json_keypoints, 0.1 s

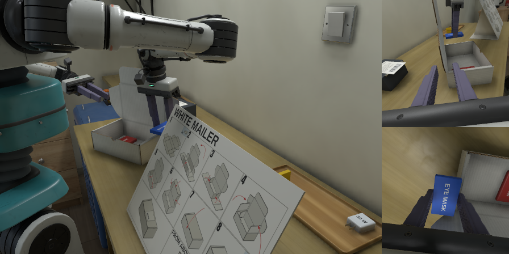R 445 -146 116, 14 0 -99, -1 100 0, 51. L 502 205 149, 0 -97 -26, -100 0 0, 32. Base. Camera -289 -738 494, 77 51 -38, 54 -84 -3
{"right": {"points": [428.9, -145.4, 234.8, 445.4, -181.5, 116.0, 445.0, -110.4, 115.7]}, "left": {"points": [502.6, 321.1, 180.7, 476.3, 205.4, 149.3, 528.0, 205.2, 149.2]}, "base": [0.0, 0.0, 0.000]}

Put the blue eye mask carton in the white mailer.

{"right": {"points": [423.1, -91.4, 232.3, 439.6, -126.1, 113.4, 439.2, -56.4, 113.5]}, "left": {"points": [502.5, 321.3, 180.8, 476.2, 205.6, 149.4, 527.9, 205.4, 149.3]}}
